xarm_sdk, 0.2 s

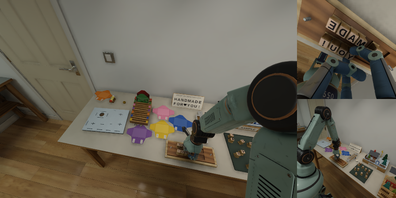R 344 48 53, -3 2 -100, 4 -100 -2, 26, tips 0 29 102, 14 8 146, -16 8 147. Base. Head 11 44. Camera 52 225 737, 70 14 -70, 19 -98 0
arm.set_servo_cartesian([344.0, 48.1, 53.0, -179.0, 1.7, 2.4])
arm.set_gripper_position(154)
arm.move_thumb(0.0, 28.8, 101.8)
arm.move_index(14.0, 8.2, 146.4)
arm.move_middle(-15.7, 7.9, 147.3)
base.move(0.0, 0.0, 0.0)
head.move(10.9, 44.5)

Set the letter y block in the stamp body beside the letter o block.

arm.set_servo_cartesian([343.9, 48.4, 51.7, -178.9, 1.8, 2.5])
arm.move_index(17.0, 9.2, 146.4)
arm.move_middle(-18.7, 9.9, 147.3)
base.move(-0.2, -0.1, 0.0)
